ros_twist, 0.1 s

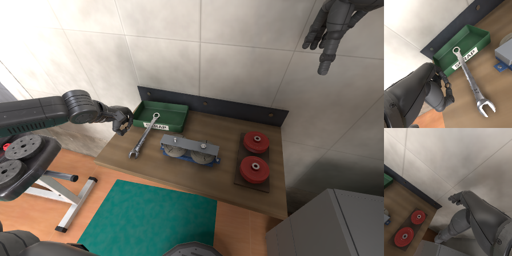R 472 -160 1264, 0 0 -100, 100 0 0, 96, tips 15 -12 123, 21 106 124, 4 106 125, -13 107 122, -28 104 102. L 444 359 939, 0 0 -100, -100 4 0, 5, tips 18 -33 106, 18 -60 108, 7 -45 62, -10 -43 56, -22 -42 51. Base. Head 14 46. Camera 80 0 1415, 66 18 -73, 24 -97 -2

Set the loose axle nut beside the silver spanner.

right_twist: {linear: {x: 0.000, y: 0.000, z: 0.000}, angular: {x: 0.00, y: 0.00, z: 0.00}}
right_gripper: {position: 0.096}
right_thumb: {thumb_x: 0.000, thumb_y: 0.000, thumb_z: 0.000}
right_index: {index_x: 0.000, index_y: 0.000, index_z: 0.000}
right_middle: {middle_x: 0.000, middle_y: 0.000, middle_z: 0.000}
right_ring: {ring_x: 0.000, ring_y: 0.000, ring_z: 0.000}
right_little: {little_x: 0.000, little_y: 0.000, little_z: 0.000}
left_twist: {linear: {x: 0.004, y: -0.004, z: -0.132}, angular: {x: 0.00, y: 0.00, z: 0.00}}
left_gripper: {position: 0.000}
left_thumb: {thumb_x: 0.000, thumb_y: 0.000, thumb_z: 0.000}
left_index: {index_x: 0.000, index_y: 0.000, index_z: 0.000}
left_middle: {middle_x: 0.000, middle_y: 0.000, middle_z: 0.000}
left_ring: {ring_x: 0.000, ring_y: 0.000, ring_z: 0.000}
left_little: {little_x: 0.000, little_y: 0.000, little_z: 0.000}
cmd_vel: {linear: {x: 0.000, y: 0.000}, angular: {z: 0.00}}
head: {pan: 0.00, tilt: 0.00}
